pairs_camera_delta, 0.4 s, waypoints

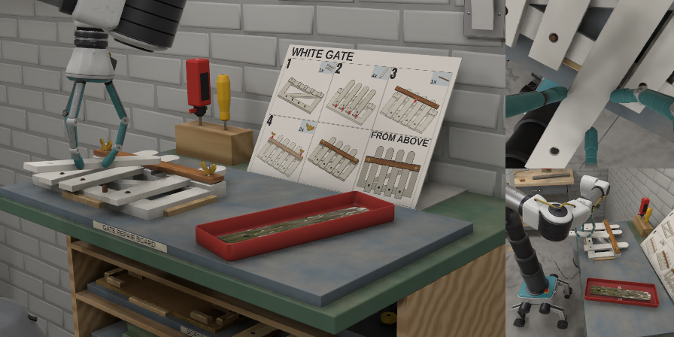R -299 -15 1525, -6 98 16, 70 16 -70, 52, tips 0 -35 201, 26 17 200, -26 17 199. Base. Camera 478, -3 -97 -26

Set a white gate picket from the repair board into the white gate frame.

position x=+5 y=+32 z=+12 rotation rx=+0.2 ry=-1.6 rz=+1.0 grip=-15 thumb thumb_x=+0 thumb_y=+23 thumb_z=-5 index index_x=-7 index_y=-17 index_z=-3 middle middle_x=+7 middle_y=-17 middle_z=-3 | base forward=+0 left=+0 turn_left=+0.0
